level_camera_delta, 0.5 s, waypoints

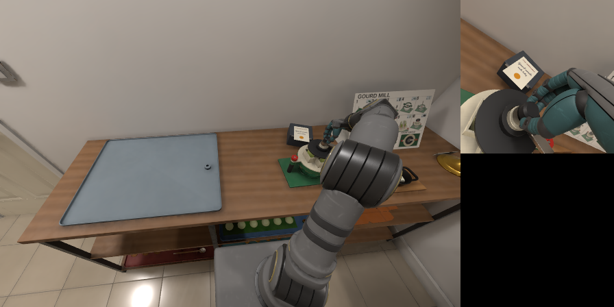R 389 450 500, -10 99 0, 16 2 99, 17, tips 13 24 105, 20 54 105, 6 52 105. Base. Head -6 47. Camera 662, 0 73 68, 100 0 0

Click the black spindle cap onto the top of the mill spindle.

R501496500499500502485t501515496i499494498m500494498 B500500500 E499500
